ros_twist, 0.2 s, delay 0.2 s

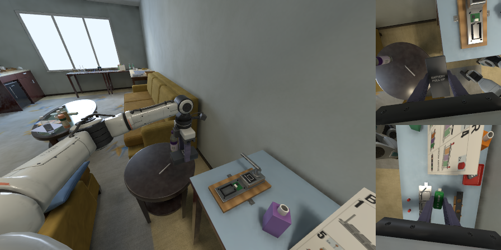R 145 -620 227, 0 -2 -100, 69 -73 1, 28. L 543 252 138, 0 0 -100, -64 -77 0, 55. Base. Camera 151 40 574, 77 38 -52, 44 -90 0

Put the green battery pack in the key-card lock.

right_twist: {linear: {x: 0.081, y: 0.250, z: -0.001}, angular: {x: 0.00, y: -0.01, z: -0.53}}
right_gripper: {position: 0.000}
left_twist: {linear: {x: 0.000, y: 0.000, z: 0.000}, angular: {x: 0.00, y: 0.00, z: 0.00}}
left_gripper: {position: 0.045}
cmd_vel: {linear: {x: 0.000, y: 0.000}, angular: {z: 0.00}}
